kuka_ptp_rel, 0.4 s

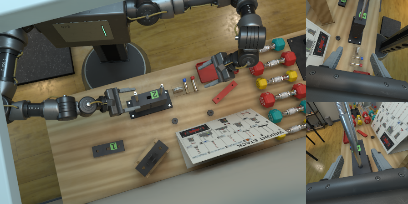R joints 93 12 -98 108 -16 5 -92, 410 182 249, -18 90 -40, 98 20 1, 72. L joints 33 101 -15 107 -83 50 -144, 344 486 287, 13 -63 -76, -98 -21 0, 72. Torso joints 695. Base. Camera 628 241 1311, -18 2 -98, 7 100 0

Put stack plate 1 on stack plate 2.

R: PTP_REL {A1 -0.10, A2 7.36, A3 -2.00, A4 -2.09, A5 0.88, A6 7.90, A7 -4.02}
L: PTP_REL {A1 -0.23, A2 -0.18, A3 0.09, A4 -0.08, A5 0.02, A6 -0.18, A7 -0.03}
SET_torso({t1 1.0})
